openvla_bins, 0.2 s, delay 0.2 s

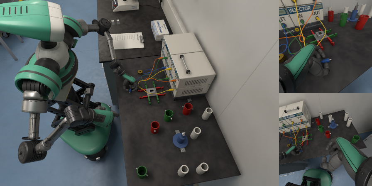R -151 83 859, -5 -14 99, 92 37 9, 14, tips 17 27 106, 17 67 108, 7 44 74, -10 40 66, -21 40 59. L -62 -8 1255, 0 93 37, -100 -1 1, 10, tips 17 -29 106, 18 -65 108, 7 -43 74, -10 -40 66, -21 -39 60. Base. Camera 1016, -1 -58 -82

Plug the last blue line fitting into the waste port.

128 128 128 128 128 128 36 128 128 128 128 128 128 128 128 128 128 128 128 128 128 128 128 128 128 128 128 128 7 128 127 128 128 130 128 128 128 128 128 128 128 128 128 128 128 128 128
